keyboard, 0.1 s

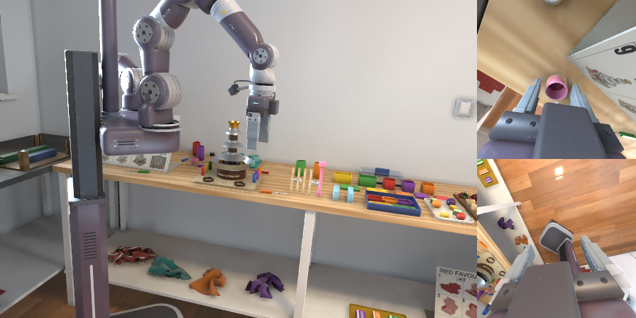R 66 200 968, 0 100 0, -35 0 -94, 94. L -719 508 1756, 0 100 0, 97 0 25, 59. Base. Camera 1337, 1 25 97, 100 -6 0

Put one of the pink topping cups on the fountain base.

L> x22
